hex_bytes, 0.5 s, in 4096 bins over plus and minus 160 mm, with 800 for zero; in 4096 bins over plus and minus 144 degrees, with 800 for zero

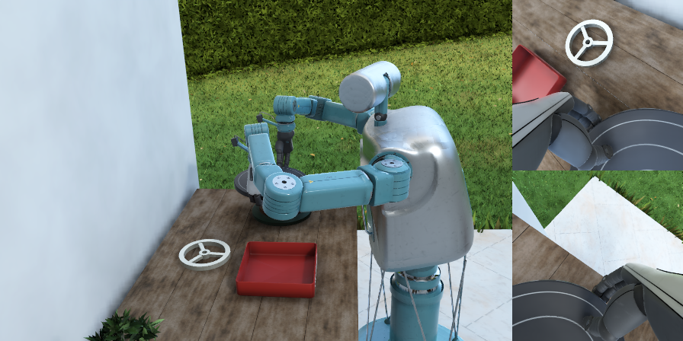R 42 688 1655, -20 74 -64, 24 67 70, 20, tips 15 29 124, 24 64 125, 7 63 125. L -25 687 1454, 21 74 63, 24 -67 71, 20, tips 15 -30 124, 23 -66 125, 7 -63 125. Base. Camera 800, -2 38 92, 100 6 0

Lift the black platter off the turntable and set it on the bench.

D7A8827808017C97C0F32800800800800800800800800800C5E8928867FD8387C1F34800800800800800800800800800800800800
